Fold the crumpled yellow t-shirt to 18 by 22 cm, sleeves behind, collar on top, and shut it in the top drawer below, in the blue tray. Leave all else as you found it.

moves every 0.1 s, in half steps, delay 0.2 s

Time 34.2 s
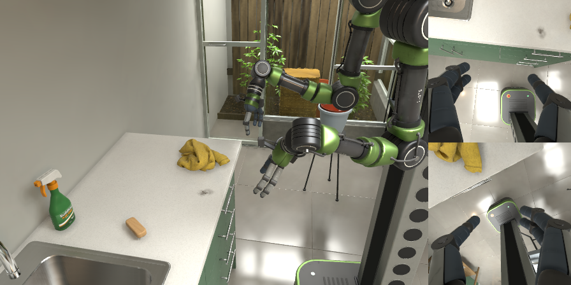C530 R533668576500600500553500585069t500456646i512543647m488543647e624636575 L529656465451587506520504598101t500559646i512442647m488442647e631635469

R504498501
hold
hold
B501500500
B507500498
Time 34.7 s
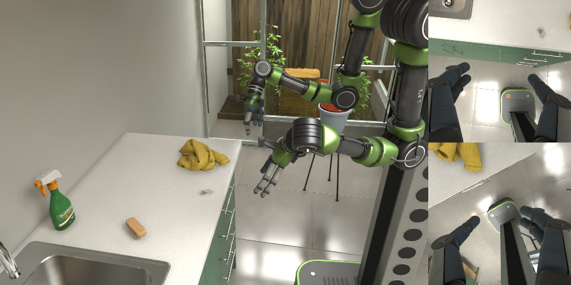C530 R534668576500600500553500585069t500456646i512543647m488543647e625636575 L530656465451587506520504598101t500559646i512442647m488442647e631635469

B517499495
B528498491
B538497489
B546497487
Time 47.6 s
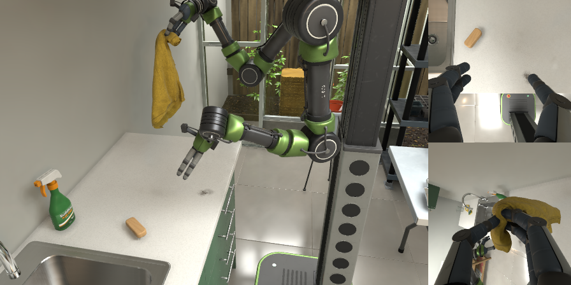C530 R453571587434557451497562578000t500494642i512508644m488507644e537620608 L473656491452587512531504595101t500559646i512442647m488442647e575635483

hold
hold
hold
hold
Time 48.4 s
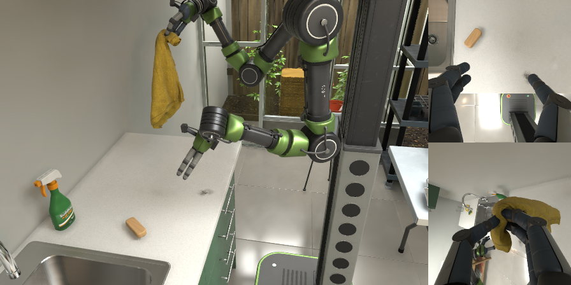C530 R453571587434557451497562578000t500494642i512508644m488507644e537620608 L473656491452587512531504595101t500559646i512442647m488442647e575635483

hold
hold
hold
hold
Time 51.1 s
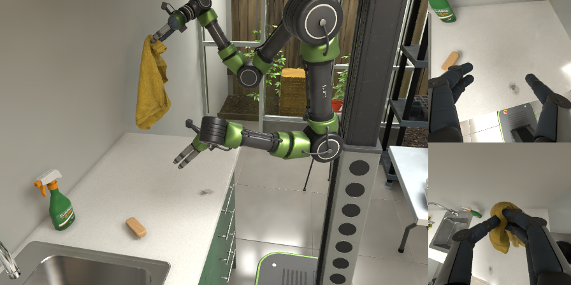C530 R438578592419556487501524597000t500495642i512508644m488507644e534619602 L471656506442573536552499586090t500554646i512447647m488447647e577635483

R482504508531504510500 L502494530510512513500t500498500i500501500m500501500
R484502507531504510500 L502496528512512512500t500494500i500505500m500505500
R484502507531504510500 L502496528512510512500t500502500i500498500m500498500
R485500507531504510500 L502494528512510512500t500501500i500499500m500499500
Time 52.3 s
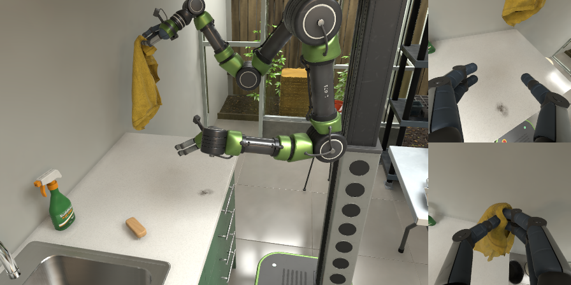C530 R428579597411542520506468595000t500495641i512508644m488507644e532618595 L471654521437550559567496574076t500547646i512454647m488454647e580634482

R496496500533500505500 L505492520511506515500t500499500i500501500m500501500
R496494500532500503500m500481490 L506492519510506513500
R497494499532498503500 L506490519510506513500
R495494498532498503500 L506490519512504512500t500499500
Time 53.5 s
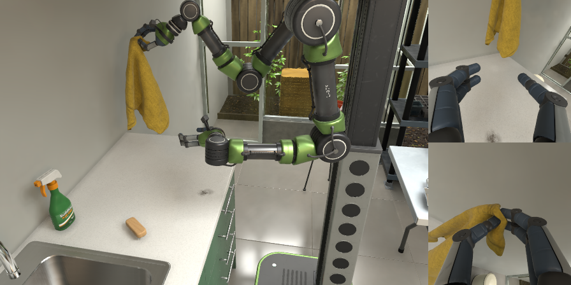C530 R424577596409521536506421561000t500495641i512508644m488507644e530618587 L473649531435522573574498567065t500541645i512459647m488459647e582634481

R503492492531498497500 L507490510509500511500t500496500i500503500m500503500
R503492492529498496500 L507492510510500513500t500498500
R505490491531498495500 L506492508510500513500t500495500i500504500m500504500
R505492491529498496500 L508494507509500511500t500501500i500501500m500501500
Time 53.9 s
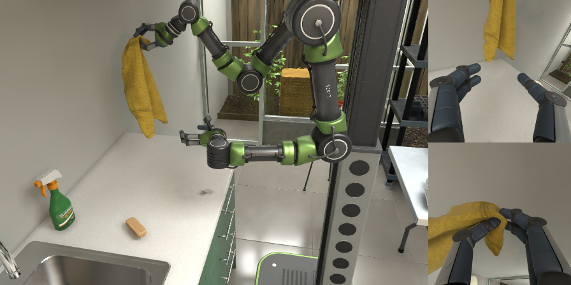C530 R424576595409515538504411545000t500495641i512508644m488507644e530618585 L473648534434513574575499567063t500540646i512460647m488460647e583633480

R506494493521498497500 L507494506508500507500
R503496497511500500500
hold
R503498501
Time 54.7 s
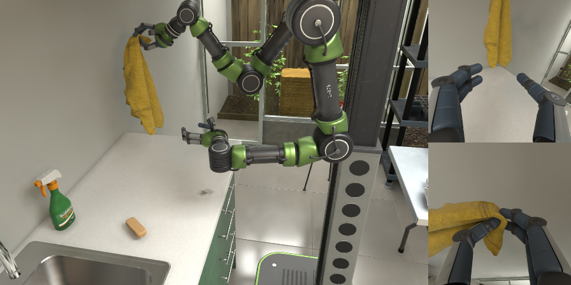C530 R424574594409511540501404528000t500495641i512508644m488507644e530617582 L474647535433503575575500567060t500539646i512462647m488462647e584633480

L504496500
hold
hold
hold
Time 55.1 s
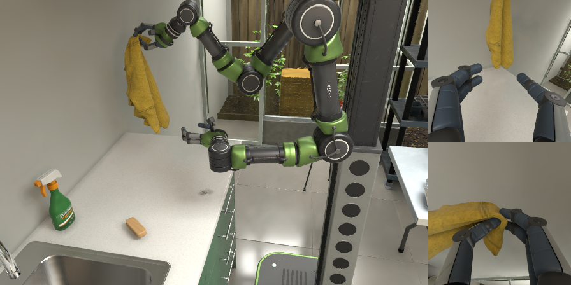C530 R424574594409511540501404528000t500495641i512508644m488507644e530617582 L474646535433503575575500567060t500539646i512462647m488462647e584633480

hold
hold
hold
hold
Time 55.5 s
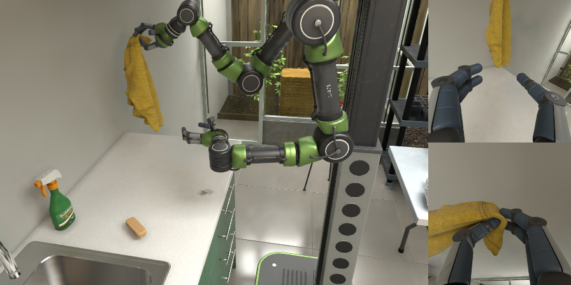C530 R424574594409511540501404528000t500495641i512508644m488507644e530617582 L475646535433503575575500567060t500539646i512462647m488462647e584633480

hold
hold
hold
hold
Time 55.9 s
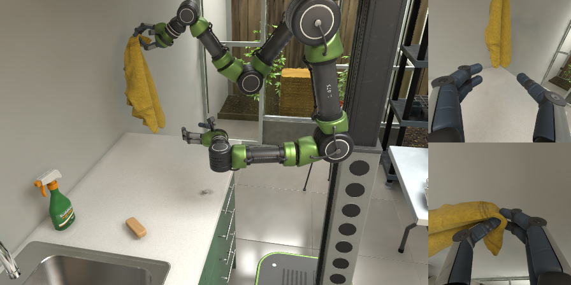C530 R424574594409511540501404528000t500495641i512508644m488507644e530617582 L475646535433503575575500567060t500539646i512462647m488462647e584633480

hold
hold
hold
hold
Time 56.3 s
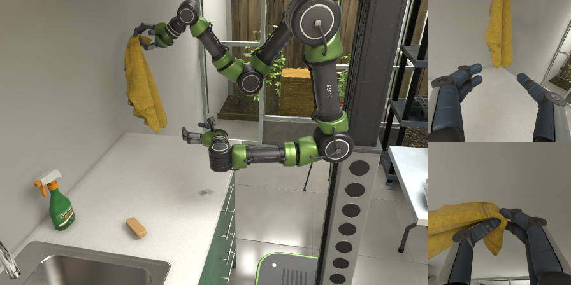C530 R424574594409511540501404528000t500495641i512508644m488507644e530617582 L475646535433503575575500567060t500539646i512462647m488462647e584633480

hold
hold
hold
hold
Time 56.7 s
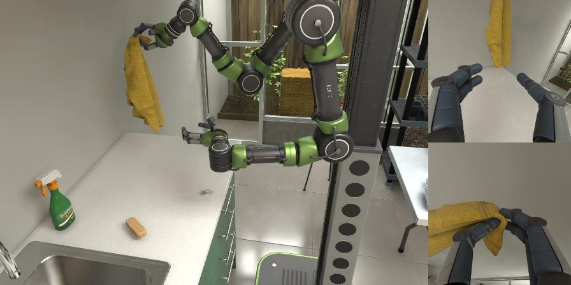C530 R424574594409511540501404528000t500495641i512508644m488507644e530617582 L475646535433503575575500567060t500539646i512462647m488462647e584633480

hold
hold
hold
hold
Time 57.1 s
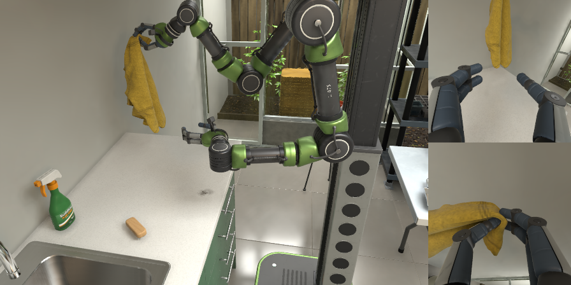C530 R424574594409511540501404528000t500495641i512508644m488507644e530617582 L475646535433503575575500567060t500539646i512462647m488462647e584633480

hold
hold
hold
hold
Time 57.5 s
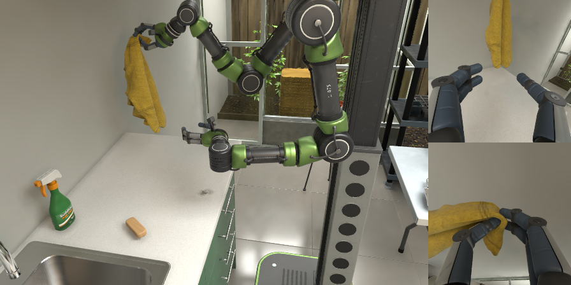C530 R424574594409511540501404528000t500495641i512508644m488507644e530617582 L475646535433503575575500567060t500539646i512462647m488462647e584633480

hold
hold
hold
R494504496505490496500 L501500502500502500500
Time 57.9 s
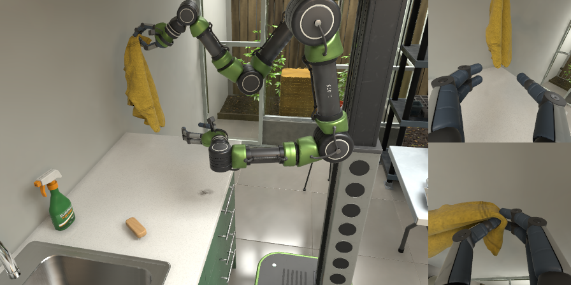C530 R424574594409511540501404528000t500495641i512508644m488507644e530617582 L475646535433503575575500567060t500539646i512462647m488462647e584633480

R485510491508480494500 L499500503
R479516488511474491500 L495500502500504500500
R477518488511472491500 L495500502
R479518488511470491500 L495502502500504500500
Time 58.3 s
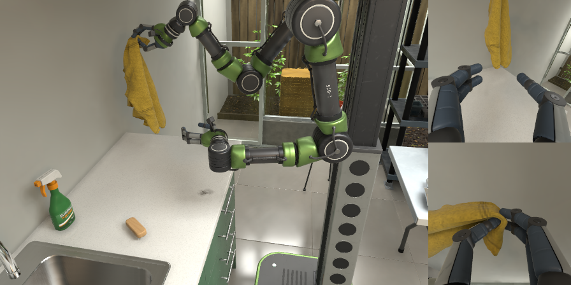C530 R422575592407512534497403525000t500495641i512508644m488507644e530617583 L474646535434503575575499566060t500539646i512462647m488462647e584633480

R481516487509470491500 L496502502500504500500
R483516488510470493500 L496500502500504500500
R485516487510468493500 L496500502500504500500
R487516486510468493500 L496500502500504500500
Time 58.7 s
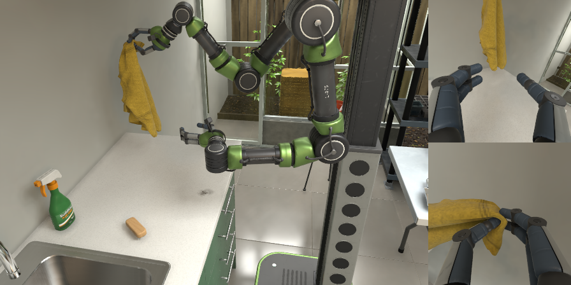C530 R417579590403516518487402518000t500495641i512508644m488507644e528616585 L473647536436503577577499564060t500539646i512462647m488462647e581634480

R488516488508468494500 L496500502500504500500
R490516487508468494500 L496500500498504501500
R492514488509468496500 L496500500498506501500
R494514487507468497500 L496500502
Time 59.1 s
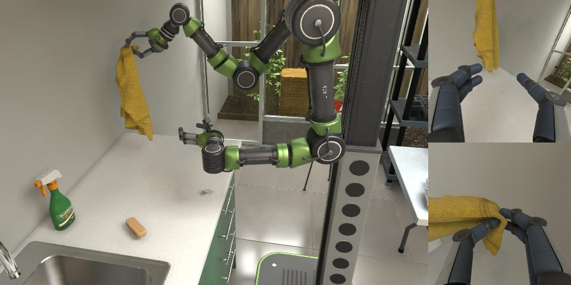C530 R415582587402519500481402509000t500495641i512508644m488507644e527615588 L472647536438504578578499562060t500539646i512462647m488462647e579634480

R496512486507468497500 L496500502501504502500
R498512490505468498500 L496500502500504500500
R500510489506468499500 L496498500500504500500
R502512490504468500500 L494498501500506500500
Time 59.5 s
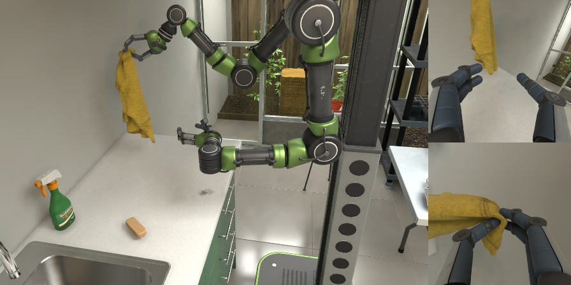C530 R413585584404522482478403500000t500495641i512508644m488507644e526614591 L471647536440504580580500560060t500539646i512462647m488462647e576635480

R505508491505468502500
R506508493505468502500 L496500500500504500500
R507506492503468503500 L496500500500504500500
R508504494503468503500 L496498500500504500500
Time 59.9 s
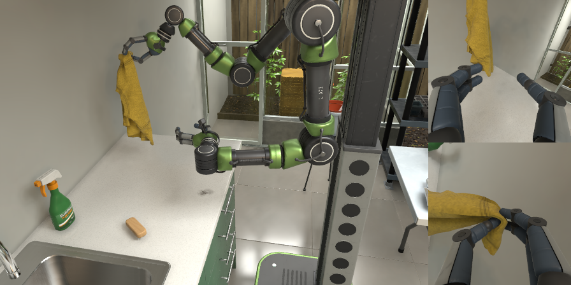C530 R413587582409523464478403493000t500495641i512508644m488507644e525614594 L469647536442504582582500558060t500539646i512462647m488462647e574635480

R511504495503468503500 L496498500500504500500
R514502498502468505500 L496498500500504500500
R516502497502466505500 L496500500500506500500
R517500499501468508500 L496498500
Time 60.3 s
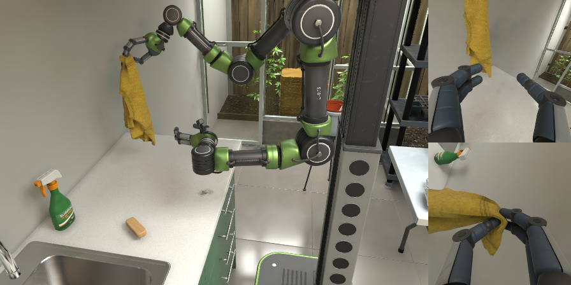C530 R414588581417522448482403486000t500495641i512508644m488507644e524612597 L468647536444504583583500556060t500539646i512462647m488462647e571636480

R518500501501468508500 L494498501500504500500
R518498501500470509500 L496498500500504500500
R520496504500470511500 L496498500500504500500
R522494505500470511500 L496498500500504500500
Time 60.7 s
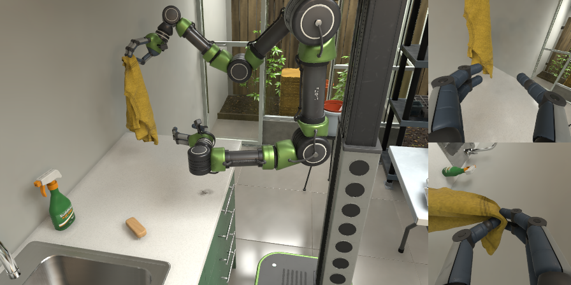C530 R417589580428519433490402483000t500495641i512508644m488507644e524612600 L467647536447504585585500553060t500539646i512462647m488462647e568636480

R523494507500468513500 L495498498500504500500
R526492508500468513500 L495498498500506500500
R524492509498470514500 L495498498
R525492511498472514500 L496498500500504500500
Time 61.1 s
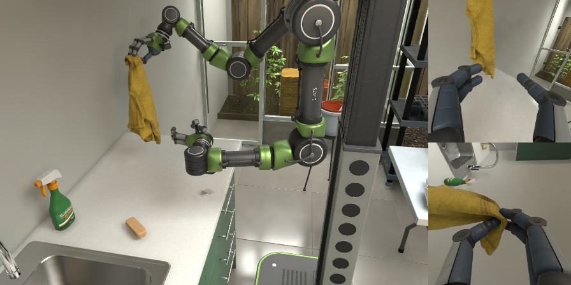C530 R420588581441515421500402482000t500495641i512508644m488507644e523610603 L466647536449504586586500551060t500539646i512462647m488462647e566636480

R525492513498472514500 L496498500500504500500
R529490515499472516500 L497498497501506502500
R530488517498472519500 L497496497
R531488519496474520500 L495498498500504500500
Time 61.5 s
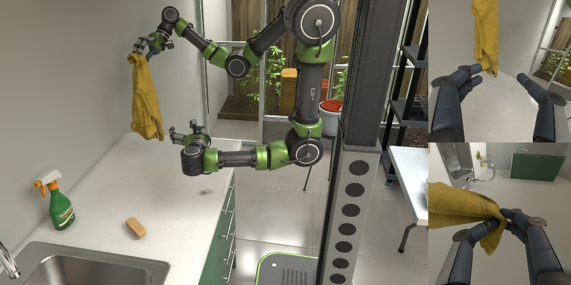C530 R425587583455510411511402484000t500495641i512508644m488507644e523609607 L465647536452504587587499549060t500539646i512462647m488462647e563636480

R530488522496474520500 L495498498500504500500
R530488524497474521500 L495498498500506500500
R531488525497474521500 L495496498
R531488525495476522500 L495496498500504500500
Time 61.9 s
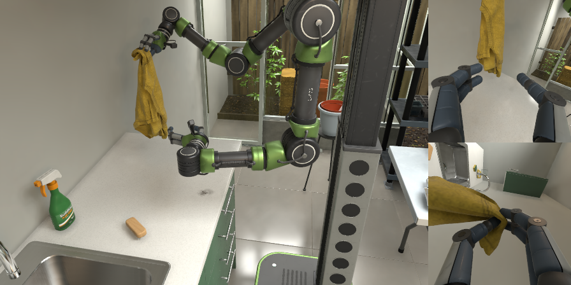C530 R430585586469503405525404489000t500495641i512508644m488507644e523608610 L463647536454503589589500546060t500539646i512462647m488462647e560636480

R531488525495478522500 L497496497500504500500
R532488527496478524500 L497496497500504500500
R529488526496480524500 L497498497500504500500
R522490519497486517500
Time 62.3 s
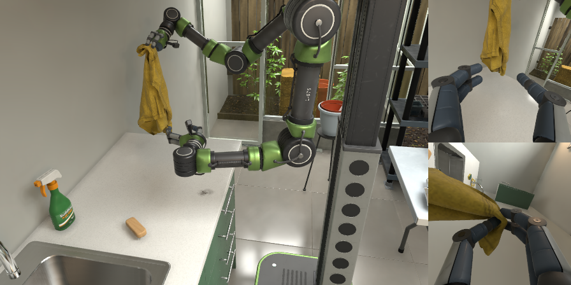C530 R435583590483497402539408496000t500495641i512508644m488507644e523607614 L462646536457503590590500544060t500539646i512462647m488462647e557636480

hold
hold
hold
hold
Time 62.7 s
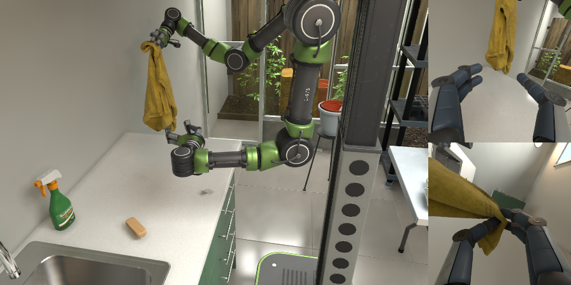C530 R439582594491495401547412500000t500495641i512508644m488507644e523606616 L462646536458503591591500542060t500539646i512462647m488462647e556636480

hold
hold
R503498497 L503498497
hold
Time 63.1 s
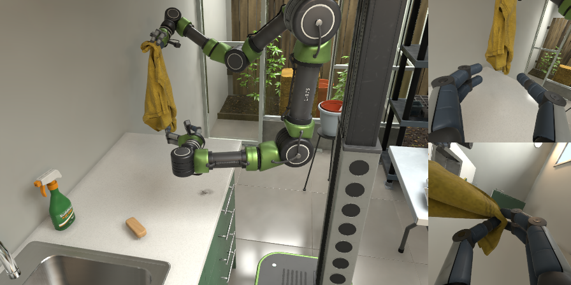C530 R439582593491495401547412500000t500495641i512508644m488507644e523606616 L462646536458503591591500542060t500539646i512462647m488462647e556636480

hold
hold
hold
hold
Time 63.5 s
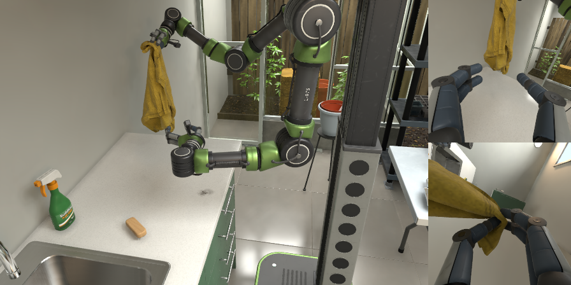C530 R439582593491495401547412500000t500495641i512508644m488507644e523606616 L462646535458503591591500542060t500539646i512462647m488462647e556636480

hold
hold
hold
hold
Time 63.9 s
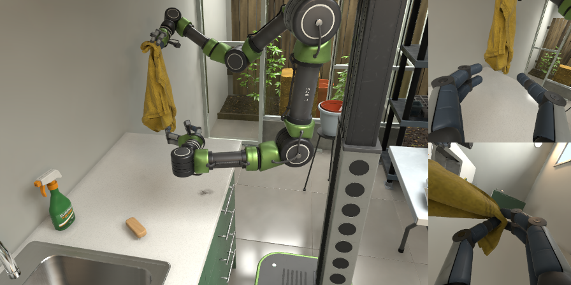C530 R439582593491495401547412500000t500495641i512508644m488507644e523606616 L462646535458503591591500542060t500539646i512462647m488462647e556636480

hold
hold
hold
hold
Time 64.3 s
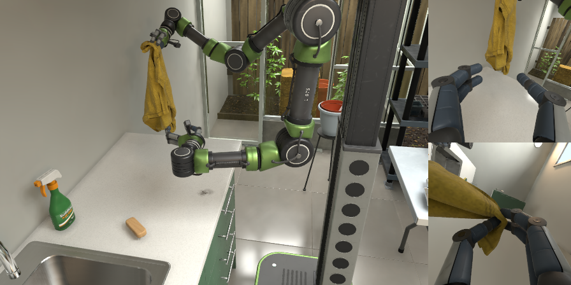C530 R439582593491495401547412500000t500495641i512508644m488507644e523606616 L462646535458503591591500542060t500539646i512462647m488462647e556636480

hold
hold
hold
hold
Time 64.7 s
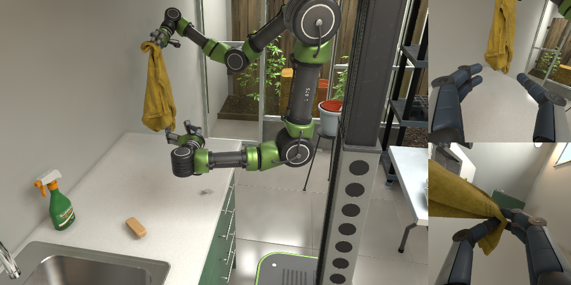C530 R439582593491495401547412500000t500495641i512508644m488507644e523606616 L462646535458503591591500542060t500539646i512462647m488462647e556636480

hold
hold
hold
hold
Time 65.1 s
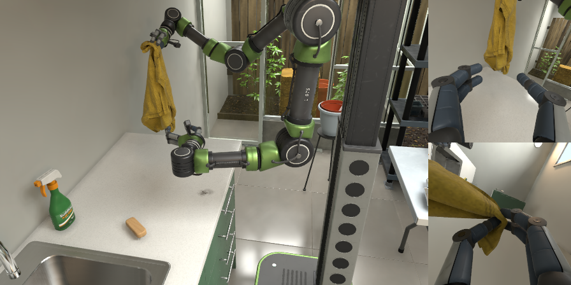C530 R439582593491495401547412500000t500495641i512508644m488507644e523606616 L462646535458503591591500542060t500539646i512462647m488462647e556636480

hold
hold
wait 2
L497508521505506502500t500498500i500501500m500501500
L489516544513510505500t500492499i500506499m500506499
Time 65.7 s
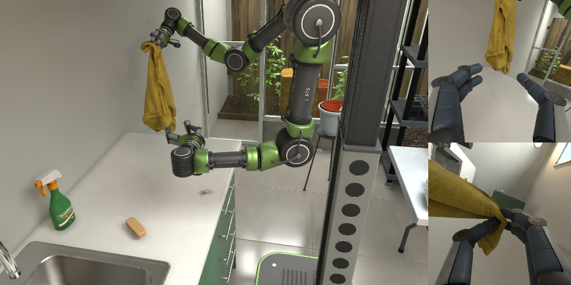C530 R439582593491495401547412500000t500495641i512508644m488507644e523606616 L462646535458503591591500542060t500539646i512462647m488462647e556636480

L484524562519514507500t500495500i500505500m500505500
R502500499 L483526565519514507500t500495499
L483526565519514507500t500486497i500512498m500512498
L486524566519514507500t500496500i500505500m500505500
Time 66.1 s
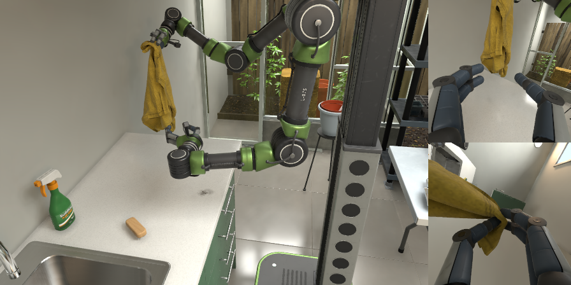C530 R439582593491495401547412500000t500495641i512508644m488507644e523606616 L460649541462497593593499538051t500534645i512466646m488466646e550636480

L486524566519516507500t500497501i500504500m500504500
L486524566519516507500t500497500i500503500m500503500
L487524563519514507500t500498501i500502501m500502501
L489520562518514505500t500493499i500506499m500506499
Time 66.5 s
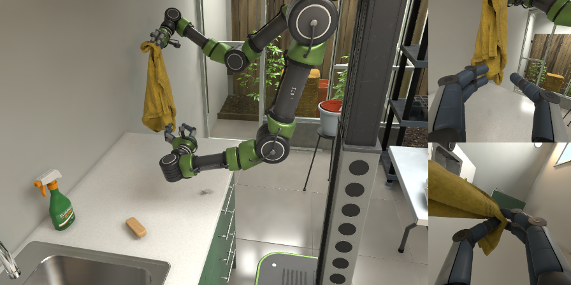C530 R439582593491495401547412500000t500495641i512508644m488507644e523606616 L457653553471484594596499529038t500527645i512473646m488473646e538633483

L492512559512510503500t500485495i500513497m500513497
L494502555t500497500i500503500m500503500
L499498551t500505502i500497501m500497501
L502494548
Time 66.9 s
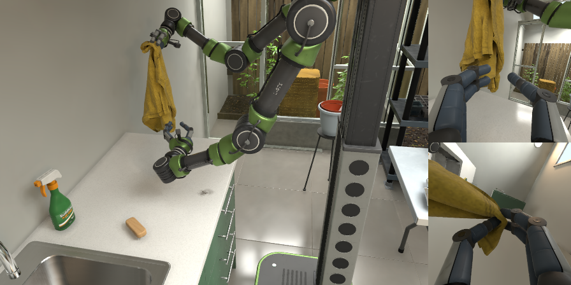C530 R439582593491495401547412500000t500495641i512508644m488507644e524606616 L455657565480473594598500521024t500520644i512479645m488479645e522627490

L504490547
L502490543
L502492530t500501500
hold
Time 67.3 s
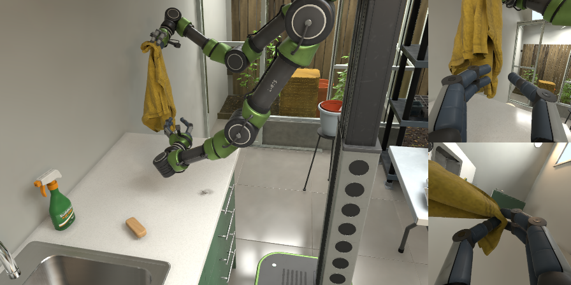C530 R439582593491495401547412500000t500495641i512508644m488507644e524606616 L455656574480472594598500520030t500524645i512477646m488477646e518625494

hold
L504498498
hold
hold
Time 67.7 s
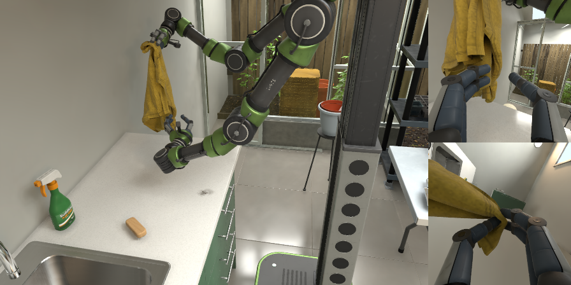C530 R439582593491495401547412500000t500495641i512508644m488507644e524606616 L455655578480472594598499520032t500525646i512476646m488476646e517624496

hold
hold
hold
hold
hold
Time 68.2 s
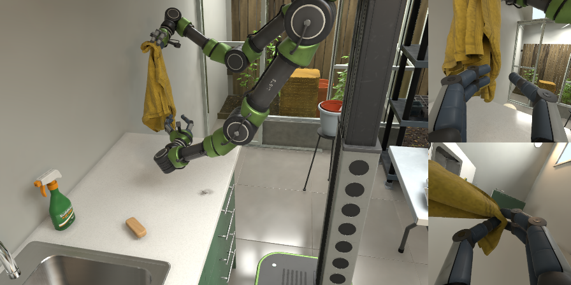C530 R439582593491495401547412500000t500495641i512508644m488507644e524606616 L455656578480472594598499520032t500525646i512476646m488476646e517624496

hold
hold
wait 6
L501496506498498501500
L500494513496496500500
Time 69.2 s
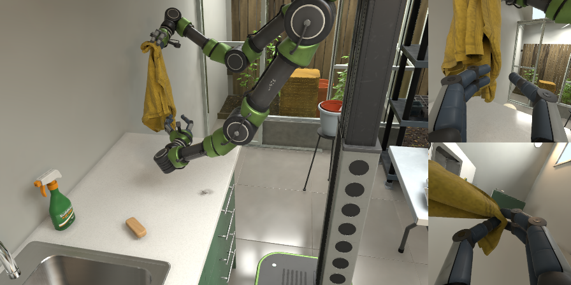C530 R439582593491495401547412500000t500495641i512508644m488507644e524606616 L455656578480472594598499520032t500525646i512476646m488476646e517624496

L499492518496494500500
L499492518495494498500
L499494518495494498500
L500494520495494498500
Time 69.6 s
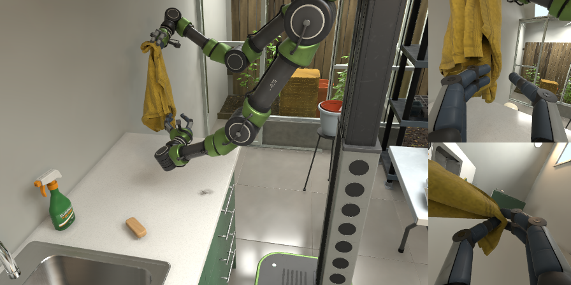C530 R439582593491495401547412500000t500495641i512508644m488507644e524606616 L454655580478474594597500523032t500525646i512476646m488476646e519625496

L503494521496494500500
L505494522496496500500
L505494522496496500500
L505494522496496500500
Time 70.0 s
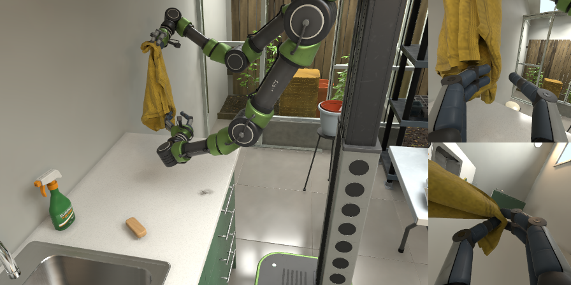C530 R439582593491495401547412500000t500495641i512508644m488507644e524606616 L454654584475478594597500526032t500525646i512476646m488476646e522626496

L507494521496496500500
L507496521497496497500
L507494521497496497500
L506494519497496499500
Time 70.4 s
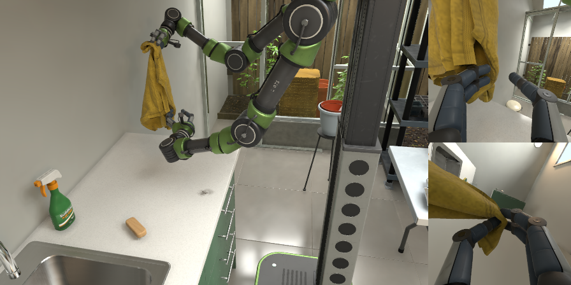C530 R439582593491495401547412500000t500495641i512508644m488507644e524606616 L455654588472481594596500528032t500525646i512476646m488476646e524627497

L504496514497496499500
L502498505
hold
hold
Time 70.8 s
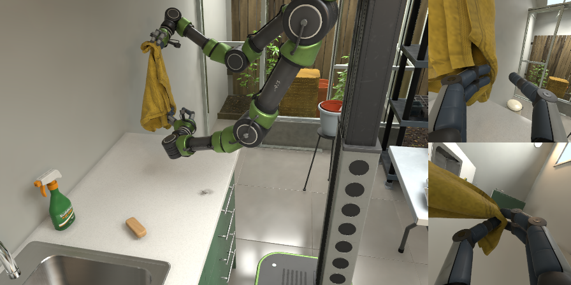C530 R439582593491495401547412500000t500495641i512508644m488507644e524606616 L455653591470483594595500530032t500525646i512476646m488476646e526628498

hold
hold
hold
hold
hold
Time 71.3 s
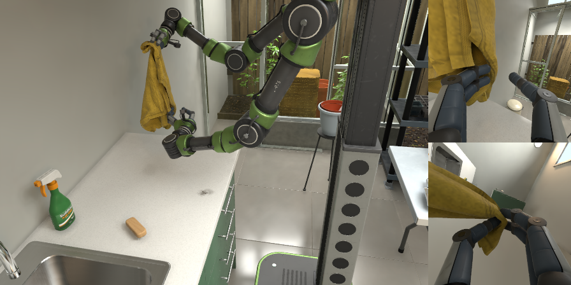C530 R439582593491495401547412500000t500495641i512508644m488507644e524606616 L455653592470483594595499531032t500525646i512476646m488476646e526628498

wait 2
L503498497t500501500i500499500m500499500
L500500491501504502500t500503500i500497500m500497500
L495502485501506502500t500504500i500496500m500496500
L491502480500508500500t500504500i500496500m500496500
